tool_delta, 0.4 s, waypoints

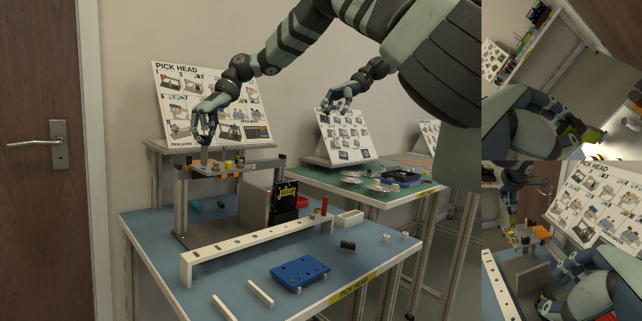R 283 10 830, -24 82 -52, -91 0 41, 29, tips 12 18 105, 20 60 105, 5 61 105, -8 34 55. L -85 92 677, 0 100 1, 80 -1 61, 11, tips 13 -27 104, 19 -51 105, 5 -51 106, -9 -36 47. Base. Camera 401, 1 21 98, 100 -5 0

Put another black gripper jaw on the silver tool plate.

R500500500500500500501t500500499m500500500r500500500 L502500504501498504489t502487495i499507498m500506498r500500500 B500500500
